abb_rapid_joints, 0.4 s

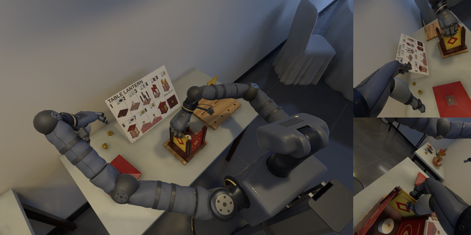R joints 93 6 -77 84 112 -69 -32, 428 152 991, -1 5 -100, -33 94 5, 0, tips 16 39 124, 21 54 125, 4 52 125, -13 51 121, -27 51 109. L joints 106 54 -52 42 94 -113 -54, 540 490 1146, 0 0 -100, -58 82 0, 96, tips 15 12 123, 21 -106 124, 4 -106 125, -13 -107 122, -28 -104 102. Torso joints 583. Base. Camera 8 435 1795, 52 -32 -79, -53 -85 0
T_ROB_R: MoveAbsJ [93.4,6.2,-77.0,84.1,112.4,-69.4,-32.3], vmax, fine, tool0;
T_ROB_R: g_MoveTo 0.0;
T_ROB_R: Set_thumb [15.7,38.6,124.1];
T_ROB_R: Set_index [21.5,54.0,125.0];
T_ROB_R: Set_middle [4.1,52.4,125.4];
T_ROB_R: Set_ring [-12.7,51.4,121.2];
T_ROB_R: Set_little [-26.9,50.9,108.7];
T_ROB_L: MoveAbsJ [106.1,53.6,-52.5,42.4,93.8,-113.1,-54.5], vmax, fine, tool0;
T_ROB_L: g_MoveTo 96.0;
T_ROB_L: Set_thumb [15.1,12.0,123.1];
T_ROB_L: Set_index [21.1,-105.7,124.2];
T_ROB_L: Set_middle [4.0,-106.2,125.3];
T_ROB_L: Set_ring [-12.5,-106.9,121.5];
T_ROB_L: Set_little [-28.1,-104.4,102.2];
Set_torso [582.9];
Set_base [0.0,0.0,0.0];

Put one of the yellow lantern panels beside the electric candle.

T_ROB_R: MoveAbsJ [91.5,6.6,-77.9,85.1,110.8,-68.1,-32.7], vmax, fine, tool0;
T_ROB_R: g_MoveTo 0.2;
T_ROB_R: Set_thumb [16.0,48.6,120.7];
T_ROB_R: Set_index [20.5,48.2,122.9];
T_ROB_R: Set_middle [4.3,48.7,123.6];
T_ROB_R: Set_ring [-12.6,50.8,120.9];
T_ROB_R: Set_little [-27.0,51.0,108.7];
Set_base [-0.1,0.0,0.0];
